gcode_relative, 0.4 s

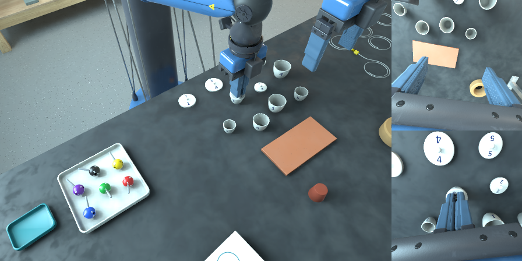R 419 -31 44, 0 0 -100, 0 100 0, 5. L 546 69 195, 0 0 -100, 0 100 0, 94. Camera 759 -378 548, -48 31 -82, 57 82 -2

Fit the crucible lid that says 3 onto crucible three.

T1 G91 G1 X-0.9 Y-0.4 Z-0.3 A0.0 B0.0 C0.0 S24.5
